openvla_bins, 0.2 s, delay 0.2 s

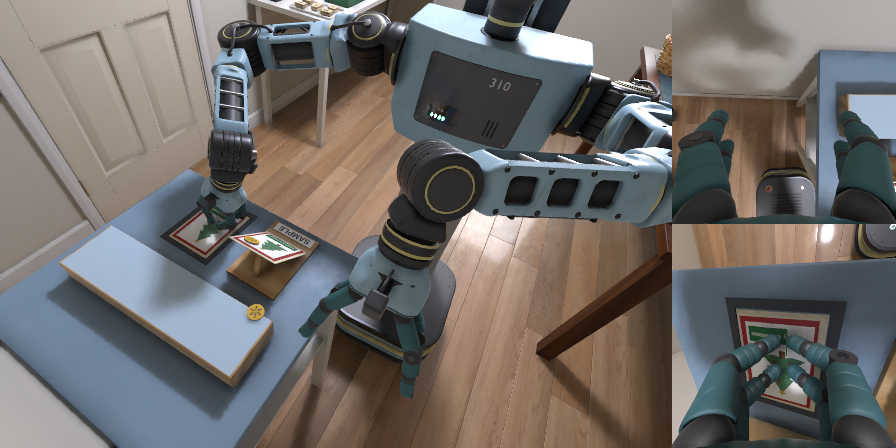R -257 -16 764, -34 50 80, 80 60 -3, 5, tips 19 -11 131, 19 10 130, -19 10 131, -19 -10 130. L 31 149 412, -30 87 39, -87 -42 26, 112, tips 19 66 131, 19 -66 131, -19 -66 131, -19 67 131. Base. Camera 605, 9 -66 -75

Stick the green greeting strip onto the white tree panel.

127 129 129 115 143 113 42 128 128 128 128 129 128 128 128 128 128 128 128 128 128 128 128 128 128 255 128 128 128 128 128 128 128 128 128 128 128 128 128 128 128
